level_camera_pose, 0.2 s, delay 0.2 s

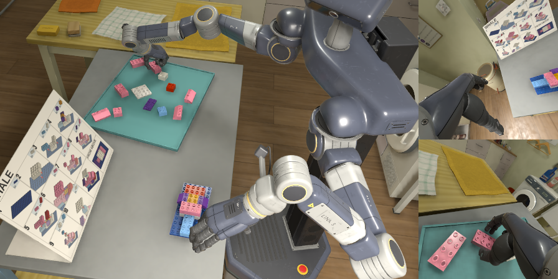R -188 1000 1331, -8 99 12, 83 0 56, 44, tips 15 19 124, 23 77 125, 7 77 125, -10 40 65, -21 39 59. L 64 753 402, 0 100 0, 99 0 13, 96, tips 15 12 123, 21 -106 124, 4 -106 125, -13 -107 122, -28 -104 102. Base. Camera 1034, 4 74 67, 100 -5 0
R453750583492599512583500556044t500500500i500500500m500500500r500500500l500500500 L516688351500600500599500513096t500500500i500500500m500500500r500500500l500500500 B500500500

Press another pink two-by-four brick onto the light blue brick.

R453752583492599512583500556043t500499501i500498501m500499501r500500501l500500501 L516688350500600500599500513096
